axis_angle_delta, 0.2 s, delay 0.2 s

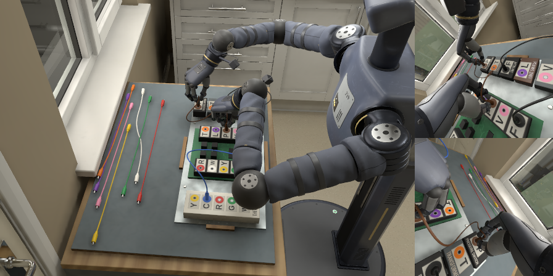R 554 -180 86, 0 0 -100, 83 56 0, 4, tips 15 36 125, 24 54 126, 7 55 125, -10 40 66, -21 39 60. L 449 -66 85, -1 0 -100, -81 58 0, 4, tips 15 -35 124, 24 -55 126, 6 -54 126, -10 -40 66, -21 -39 60. Base. Camera 445 889 977, 5 -70 -71, -100 -8 1

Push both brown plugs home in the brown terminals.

right position: 0.0 0.0 0.0; gripper: 0.0; thumb: 0.1 0.9 -0.3; index: -0.2 -0.7 -0.2; middle: -0.1 -0.5 -0.2; ring: 0.0 0.0 -0.2; little: 0.0 0.0 -0.2
left position: 0.0 0.0 0.0; gripper: 0.0; thumb: 0.0 -0.7 -0.2; index: -0.1 0.6 -0.2; middle: 0.0 0.7 -0.2; ring: 0.0 0.0 -0.1; little: 0.0 0.0 -0.1
base: 0.0 0.0 0.0
